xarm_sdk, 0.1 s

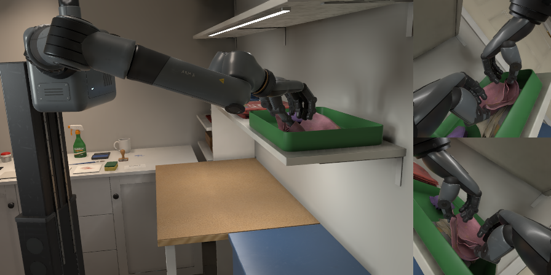R 716 -196 1293, 36 26 -90, 74 52 44, 18, tips 17 30 124, 25 64 124, 6 64 124, -14 64 121. L 695 -112 1293, 42 -9 -90, -88 20 -43, 18, tips 17 -29 123, 25 -65 125, 6 -64 125, -14 -64 121. Base. Camera 619 -1159 1463, -13 97 -22, 99 13 -4
right.set_servo_cartesian([716.2, -195.5, 1293.5, 153.9, -0.2, 125.1])
right.set_gripper_position(161)
right.move_thumb(16.9, 29.6, 123.5)
right.move_index(25.1, 64.2, 124.5)
right.move_middle(5.6, 64.3, 124.5)
right.move_ring(-14.1, 64.2, 121.0)
left.set_servo_cartesian([695.3, -112.3, 1293.2, -154.4, 0.6, -102.8])
left.set_gripper_position(163)
left.move_thumb(17.1, -29.5, 123.4)
left.move_index(25.1, -64.6, 124.9)
left.move_middle(5.6, -64.2, 124.6)
left.move_ring(-14.1, -64.4, 121.5)
base.move(0.0, 0.0, 0.0)

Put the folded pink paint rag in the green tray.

right.set_servo_cartesian([711.5, -196.8, 1303.2, 154.4, -0.4, 125.1])
right.set_gripper_position(159)
right.move_thumb(16.8, 29.8, 123.5)
right.move_index(24.7, 64.7, 124.6)
right.move_middle(5.6, 64.8, 124.1)
right.move_ring(-14.5, 64.1, 120.5)
left.set_servo_cartesian([690.2, -111.6, 1304.0, -154.4, 0.7, -102.8])
left.set_gripper_position(162)
left.move_thumb(17.0, -29.1, 124.0)
left.move_index(24.9, -64.7, 125.0)
left.move_middle(5.6, -64.6, 124.5)
left.move_ring(-14.4, -64.5, 121.4)
